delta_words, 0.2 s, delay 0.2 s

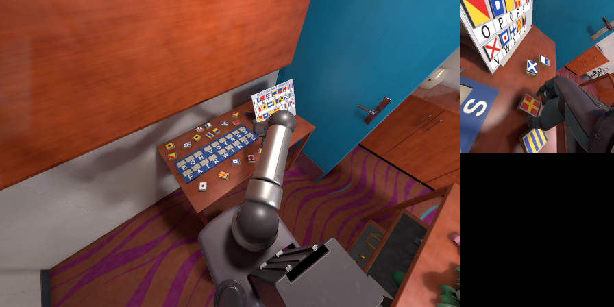R 268 860 728, 0 100 0, 90 0 44, 33, tips 15 13 125, 15 80 126, 6 43 74, -10 40 66, -21 39 59. Base. Camera 901, 0 81 59, 100 0 0

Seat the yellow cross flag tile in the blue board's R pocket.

R down 16 tipaway 0 close 11t500506500i500492500m500500500r500500500l500500500
